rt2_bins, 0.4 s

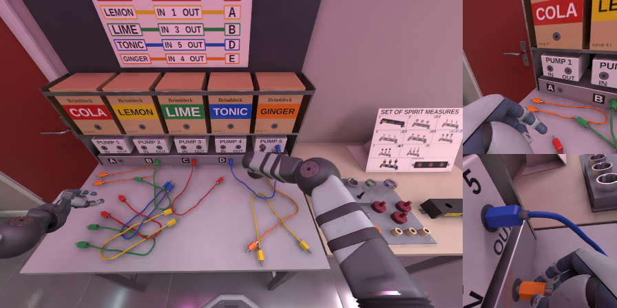R 677 -167 46, 86 10 -51, -13 -91 -40, 0, tips 6 40 100, 12 63 105, 5 38 52, -8 37 47. L 400 413 191, 53 -37 -76, -57 -82 0, 18, tips 13 -18 104, 13 -60 105, 5 -37 62, -8 -34 56. Base. Head 0 45. Camera 130 1 649, 71 0 -71, 0 -100 0

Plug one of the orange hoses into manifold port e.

0 133 130 130 128 128 128 255 127 128 129 128 127 127 128 128 128 128 128 128 128 128 128 128 128 128 200 128 128 128 128 128 128 128 128 128 128 128 128 128 128 128 128 128
